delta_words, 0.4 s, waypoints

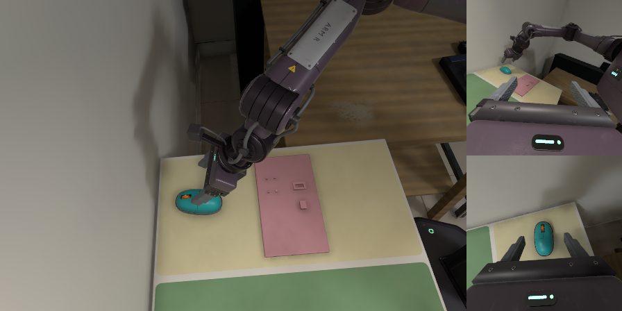R -111 666 365, -57 82 6, 11 0 99, 80. L 310 509 66, -43 7 90, 88 -20 44, 110. Camera 767, -5 84 54, 100 6 0

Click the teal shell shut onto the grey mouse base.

R right 30 up 37 away 7 tipaway 0 L right 0 tipaway 0
